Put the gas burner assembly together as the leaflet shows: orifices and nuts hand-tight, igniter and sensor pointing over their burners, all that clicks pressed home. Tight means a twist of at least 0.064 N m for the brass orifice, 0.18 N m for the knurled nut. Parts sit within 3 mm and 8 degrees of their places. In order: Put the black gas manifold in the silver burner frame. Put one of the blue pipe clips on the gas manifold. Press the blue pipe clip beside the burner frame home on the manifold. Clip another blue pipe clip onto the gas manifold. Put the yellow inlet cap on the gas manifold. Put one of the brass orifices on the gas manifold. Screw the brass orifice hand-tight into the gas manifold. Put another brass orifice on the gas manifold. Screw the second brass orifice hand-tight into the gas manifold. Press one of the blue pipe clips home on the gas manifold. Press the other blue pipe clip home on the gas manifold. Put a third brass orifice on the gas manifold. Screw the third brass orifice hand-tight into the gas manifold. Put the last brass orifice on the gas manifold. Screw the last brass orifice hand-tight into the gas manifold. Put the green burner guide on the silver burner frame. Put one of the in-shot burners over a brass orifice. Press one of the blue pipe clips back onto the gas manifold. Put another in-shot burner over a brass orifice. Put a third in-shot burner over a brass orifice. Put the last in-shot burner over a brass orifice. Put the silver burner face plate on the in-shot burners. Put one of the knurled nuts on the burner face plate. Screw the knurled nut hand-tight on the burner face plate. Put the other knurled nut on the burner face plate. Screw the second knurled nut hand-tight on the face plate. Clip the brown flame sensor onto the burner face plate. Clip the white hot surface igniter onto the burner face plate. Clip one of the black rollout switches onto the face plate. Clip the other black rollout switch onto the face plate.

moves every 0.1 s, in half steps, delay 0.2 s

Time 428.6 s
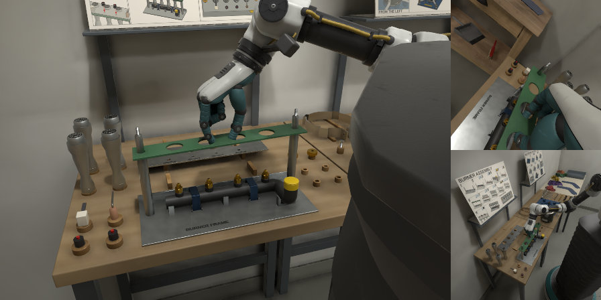C526 R497559387501600497404500473012t515528624i515566625m507545563r490543556l478541551e589522361

R499498499
R499500499
R499502499
R499502499
R499502499
R499502499
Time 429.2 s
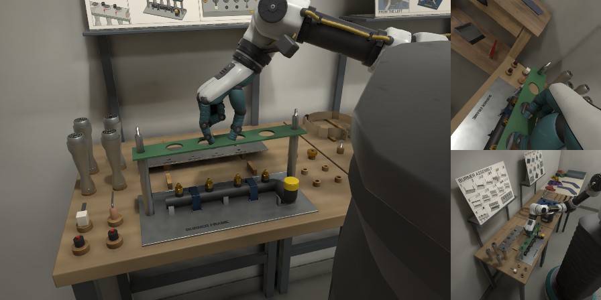C526 R497560387501600497404500473012t515528624i515565625m507545563r490543556l478541551e589523361

R499502499
hold
hold
R499500499t500506499i501493499
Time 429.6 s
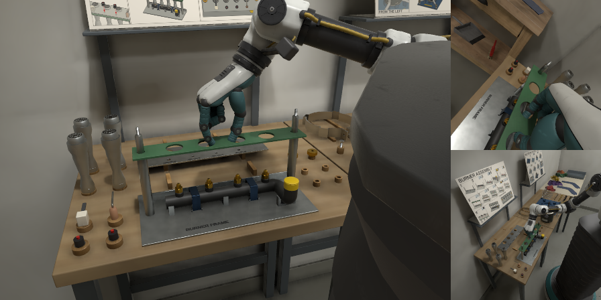C526 R497561387501600497404500473012t515527624i515565625m507545563r490543556l478541551e588523360

Rt501500500i500499500
Rt500498500i500502500
Rt500496500i500504500
Rt499493500i500508500m500499503r500499502l500499501
Rt500495500m500499507r500498504l501497503
Ri500504500m500498507r500499503l500498505
Rm500500506r500499506l500499503
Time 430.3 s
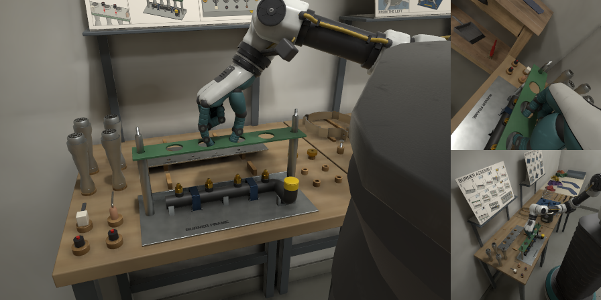C526 R497561387501600497404500473020t515523624i515570626m507545563r490543557l478541551e588523360

Rm500500505l500500502
Rr500499505l501500502
Rr500500502
Rr500500502l500500502
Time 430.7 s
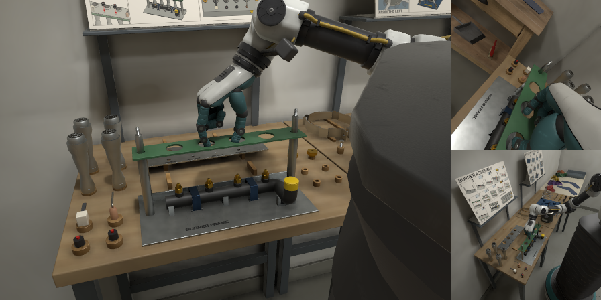C526 R497561387501600497404500473024t515520624i515574626m507543572r490541563l478539556e588523360

Rl500500502
R499494499
R499480499
R496466499
R484458502500506500500
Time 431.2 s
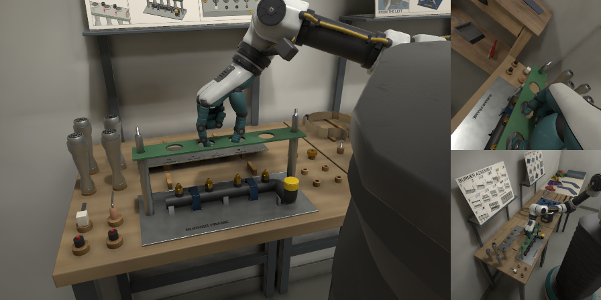C526 R497561387501600497404500473024t515520624i515574626m507543574r490540566l479539559e588523360

R466460506500512500500t500498501i500501500
R437470511500524500500
R413484516501532499500t500497500i500503500
R396492519503538500500
